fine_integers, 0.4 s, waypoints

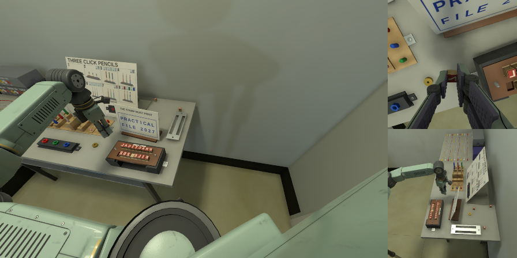R 755 168 879, 2 1 -100, -84 -55 -2, 15. Base. Camera 228 -32 1344, 61 -27 -75, -41 -91 0
75483,16839,87863,-27543,14850,-164,1493,0,0,0

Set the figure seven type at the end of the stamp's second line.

71558,15671,89118,-30887,5067,-224,15,-5,-11,-1
